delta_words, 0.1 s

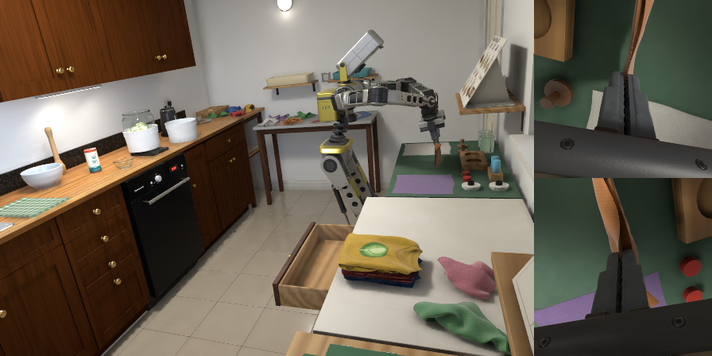R 766 565 1946, 21 98 -2, 90 -20 -39, 2. L 825 565 2079, 16 98 -13, -90 20 40, 2. Base. Camera 1501, -4 31 95, 99 14 0

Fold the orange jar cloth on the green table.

R right 7 up 5 near 2 tipnear 2 tipright 3 close 2 L right 8 up 5 near 2 tipnear 1 tipright 3 close 2 B500500500
